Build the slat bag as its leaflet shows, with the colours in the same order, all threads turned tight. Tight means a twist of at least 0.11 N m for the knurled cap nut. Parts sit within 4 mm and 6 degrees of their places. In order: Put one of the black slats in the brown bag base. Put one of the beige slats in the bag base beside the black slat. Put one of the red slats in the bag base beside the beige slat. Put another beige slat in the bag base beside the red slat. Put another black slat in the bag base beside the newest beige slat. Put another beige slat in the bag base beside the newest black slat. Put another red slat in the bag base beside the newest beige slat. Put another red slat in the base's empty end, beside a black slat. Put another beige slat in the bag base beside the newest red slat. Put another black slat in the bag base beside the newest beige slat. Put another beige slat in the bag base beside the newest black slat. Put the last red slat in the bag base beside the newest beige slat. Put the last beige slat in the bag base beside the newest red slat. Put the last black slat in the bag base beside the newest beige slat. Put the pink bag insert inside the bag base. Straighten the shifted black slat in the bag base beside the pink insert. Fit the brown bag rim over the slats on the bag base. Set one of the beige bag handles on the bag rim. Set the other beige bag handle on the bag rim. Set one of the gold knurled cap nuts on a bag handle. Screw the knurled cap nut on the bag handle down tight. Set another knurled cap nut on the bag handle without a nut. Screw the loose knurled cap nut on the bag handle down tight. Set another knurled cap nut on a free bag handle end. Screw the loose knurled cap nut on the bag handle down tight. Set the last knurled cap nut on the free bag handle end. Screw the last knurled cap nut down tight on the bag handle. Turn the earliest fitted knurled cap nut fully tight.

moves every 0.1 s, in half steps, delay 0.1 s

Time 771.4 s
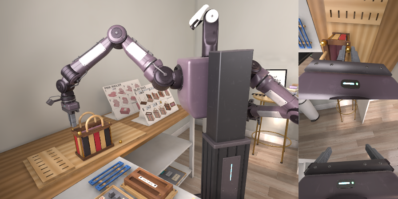C516 R680639552548573549571500430110e673580440 L395592464500600500430500571017e463484478

hold
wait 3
L504496499
hold
hold
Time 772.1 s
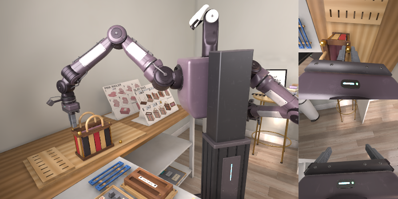C516 R680639551548573549571500430110e673580440 L395592464500600500430500572017e464484479

hold
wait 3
L501498496
L499500492
L496502491
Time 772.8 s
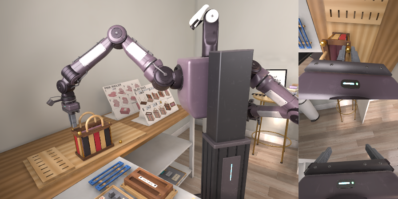C516 R680639552548573549571500430110e673580440 L395592464500600500430500572017e464484479

L496502489
L498504490
L501506496
L502508498
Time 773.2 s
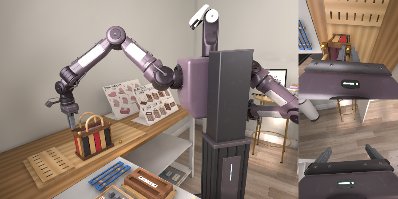C516 R680639551548573549571500430110e673580440 L394594462500600500430500571017e462485478

L502508500
L502510500
hold
L502498498
